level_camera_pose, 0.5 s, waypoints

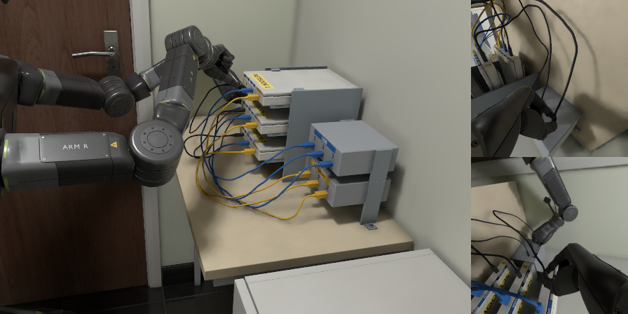R 7 342 1103, 74 63 24, -24 -8 97, 0, tips 13 36 124, 16 57 126, 7 44 66, -10 42 59, -21 40 54. L 48 479 1347, 69 57 46, -23 -42 88, 0, tips 13 -33 125, 17 -53 126, 6 -44 66, -10 -42 59, -22 -40 54. Base. Camera 576, 2 46 89, 100 -4 0
R502586526574563524476492597000t500500500i500500500m500500500r500500500l500500500 L512620587569557546477458588000t500500500i500500500m500500500r500500500l500500500 B500500500

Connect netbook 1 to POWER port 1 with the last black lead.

R503586526573565522477492597000t501507498i500494499m500500501r500499500 L513620587569554548474457587000t502489497i500504498m500500501r500501501l501500501
